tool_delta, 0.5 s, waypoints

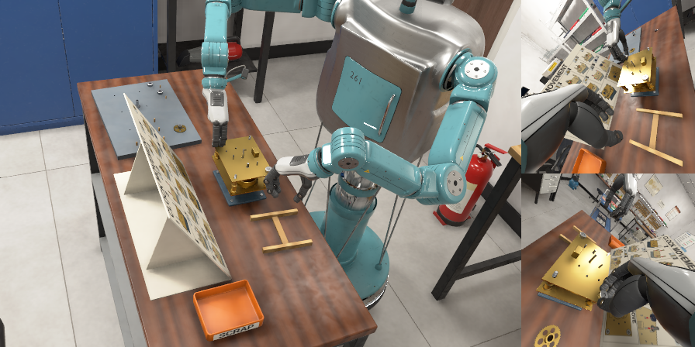R -3 922 1109, 0 100 -4, 11 -4 -99, 9, tips 15 36 123, 24 61 125, 6 58 125. L 168 861 864, 0 100 0, 92 0 -39, 33, tips 16 -23 124, 21 -71 126, 4 -71 126. Base. Camera 1892, 8 68 73, 99 -12 0

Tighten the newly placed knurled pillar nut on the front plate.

R502501500500496594491t502515495i499494498m500492497 L500500500500500500501t500501500i500500500m500500500 B500500500
